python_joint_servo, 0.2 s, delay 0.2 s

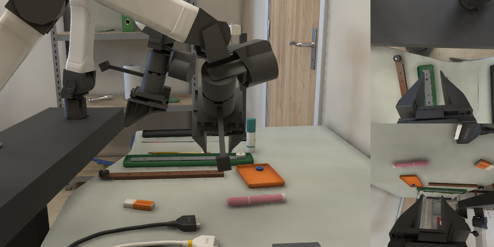R joints 19 40 76 49 46 -68, 483 -63 125, -5 71 -70, -100 -6 1, 42. L joints 15 10 124 60 84 21, 231 219 110, -26 -4 -97, -12 99 0, 37. Camera 528 -862 382, -13 96 -25, 99 13 -2
right.servo_j([0.328, 0.700, 1.328, 0.860, 0.808, -1.193])
right.gripper.move(0.042)
left.servo_j([0.263, 0.170, 2.161, 1.051, 1.469, 0.374])
left.gripper.move(0.037)

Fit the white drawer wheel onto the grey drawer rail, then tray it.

right.gripper.move(0.041)
left.servo_j([0.261, 0.160, 2.163, 1.067, 1.472, 0.372])
